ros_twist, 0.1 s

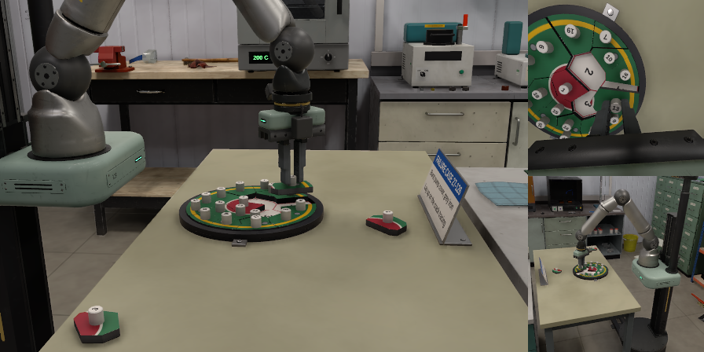R 510 -92 67, 0 -1 -100, 82 57 0, 16. Base. Camera 599 -1070 354, -14 95 -28, 99 14 -2

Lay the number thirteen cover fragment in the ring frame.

twist: {linear: {x: 0.000, y: 0.005, z: -0.056}, angular: {x: 0.00, y: 0.00, z: 0.00}}
gripper: {position: 0.000}
cmd_vel: {linear: {x: 0.000, y: 0.000}, angular: {z: 0.00}}
